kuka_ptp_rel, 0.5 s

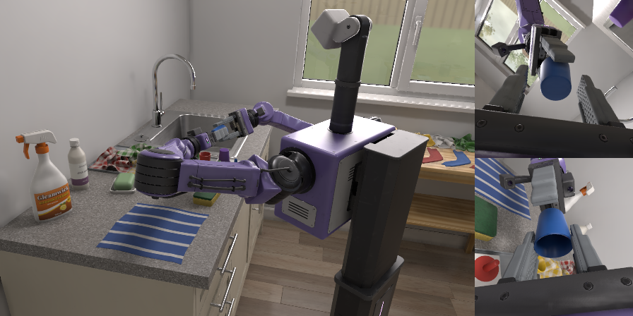R joints 54 38 130 113 97 47 -114, 468 56 1097, 7 99 -14, 44 10 89, 43. L joints 131 68 39 124 43 -41 -84, 456 87 1099, 20 -98 0, 87 17 -46, 66. Torso joints 716. Base. Camera -428 911 1555, 63 -66 -41, -71 -70 4

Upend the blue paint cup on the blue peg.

R: GRIP(40.8)
L: PTP_REL {A1 -0.53, A2 -0.62, A3 0.66, A4 -0.11, A5 0.69, A6 0.40, A7 -0.62}
